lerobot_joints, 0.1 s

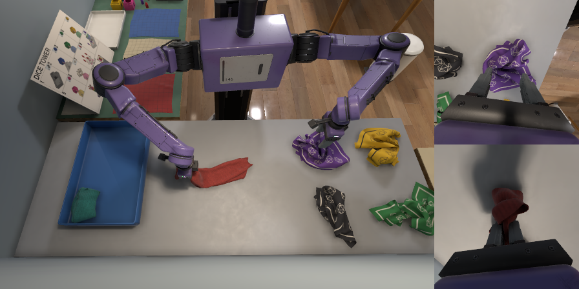R joints 122 55 45 113 -57 -79 -11, 463 -256 833, 0 0 -100, -99 13 0, 15. L joints 129 76 58 128 66 109 -83, 391 287 932, 0 0 -100, -99 12 0, 61. Torso joints 675. Base. Camera 766 -151 1757, -42 2 -91, 8 100 -1
{"right_j1.pos": 121.5, "right_j2.pos": 54.9, "right_j3.pos": 45.1, "right_j4.pos": 112.9, "right_j5.pos": -57.3, "right_j6.pos": -79.0, "right_j7.pos": -11.4, "right_grip.pos": 16, "left_j1.pos": 129.4, "left_j2.pos": 76.4, "left_j3.pos": 57.9, "left_j4.pos": 128.3, "left_j5.pos": 65.8, "left_j6.pos": 109.2, "left_j7.pos": -83.0, "left_grip.pos": 65, "t1.pos": 674.8, "forward.pos": 0.0, "left.pos": 0.0, "turn_left.pos": 0.0}

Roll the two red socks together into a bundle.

{"right_j1.pos": 120.6, "right_j2.pos": 58.9, "right_j3.pos": 42.9, "right_j4.pos": 112.8, "right_j5.pos": -61.0, "right_j6.pos": -77.6, "right_j7.pos": -14.7, "right_grip.pos": 13, "left_j1.pos": 129.4, "left_j2.pos": 76.4, "left_j3.pos": 57.9, "left_j4.pos": 128.3, "left_j5.pos": 65.7, "left_j6.pos": 109.2, "left_j7.pos": -83.0, "left_grip.pos": 65, "t1.pos": 674.8, "forward.pos": 0.0, "left.pos": 0.0, "turn_left.pos": 0.0}
